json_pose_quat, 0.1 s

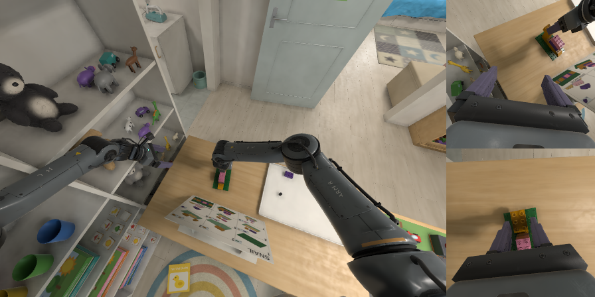R 560 -113 84, 30 -14 -94, -43 -90 0, 41. L 613 173 235, 13 -54 -83, -96 -29 4, 94. Base. Camera 224 -17 890, 48 -13 -87, -26 -97 0
{"right": {"position": [0.560, -0.113, 0.084], "rotation": [0.037, 0.962, -0.216, 0.163], "gripper": 0.041}, "left": {"position": [0.613, 0.173, 0.235], "rotation": [0.188, 0.772, -0.565, 0.225], "gripper": 0.094}, "base": [0.000, 0.000, 0.000]}

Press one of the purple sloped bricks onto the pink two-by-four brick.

{"right": {"position": [0.532, -0.146, 0.099], "rotation": [0.044, 0.953, -0.254, 0.161], "gripper": 0.045}}
